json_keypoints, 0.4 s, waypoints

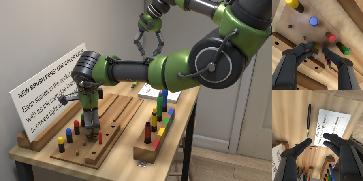R 525 -332 139, 0 1 -100, -97 -25 0, 30, tips 0 -24 145, 12 23 147, -12 23 146. L 582 75 27, -2 3 -100, 57 -82 -4, 24, tips 0 21 145, 12 -20 146, -12 -20 146. Base. Camera 194 777 585, 29 -83 -47, -94 -33 1
{"right": {"points": [525.3, -333.0, 258.8, 549.4, -326.1, 138.8, 501.0, -338.7, 138.8], "thumb": [0.0, -24.3, 145.3], "index": [11.5, 22.8, 146.9], "middle": [-11.5, 22.9, 146.3]}, "left": {"points": [584.1, 71.6, 147.4, 594.4, 57.5, 26.7, 569.2, 93.2, 28.3], "thumb": [0.0, 21.0, 145.2], "index": [11.5, -20.1, 146.4], "middle": [-11.5, -19.7, 146.4]}, "base": [0.0, 0.0, 0.000]}

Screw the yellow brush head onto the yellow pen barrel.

{"right": {"points": [524.1, -332.4, 258.7, 549.5, -326.0, 138.9, 500.9, -339.0, 138.4], "index": [11.5, 23.4, 146.8], "middle": [-11.5, 23.0, 146.2]}, "left": {"points": [584.3, 72.0, 147.6, 591.5, 61.2, 27.1, 571.7, 89.4, 28.3], "thumb": [0.0, 17.0, 145.2], "index": [11.5, -16.1, 146.4], "middle": [-11.5, -14.1, 146.4]}, "base": [-0.6, -0.3, 0.000]}
